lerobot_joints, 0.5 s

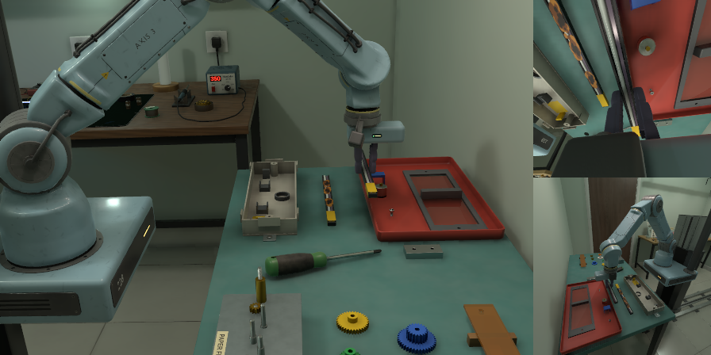R joints -21 46 1 86 -16 56 -82, 601 218 84, -1 -1 -100, 100 0 -1, 15. Torso joints 449. Base. Camera 481 -853 498, -6 93 -37, 100 4 -5
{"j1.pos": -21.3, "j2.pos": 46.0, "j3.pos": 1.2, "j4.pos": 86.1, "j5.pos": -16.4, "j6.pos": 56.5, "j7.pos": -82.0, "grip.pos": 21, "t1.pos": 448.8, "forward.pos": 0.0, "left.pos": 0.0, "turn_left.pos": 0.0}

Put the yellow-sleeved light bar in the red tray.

{"j1.pos": -18.1, "j2.pos": 57.3, "j3.pos": 1.4, "j4.pos": 68.4, "j5.pos": -19.0, "j6.pos": 63.7, "j7.pos": -87.3, "grip.pos": 16, "t1.pos": 448.9, "forward.pos": 0.0, "left.pos": 0.0, "turn_left.pos": 0.0}
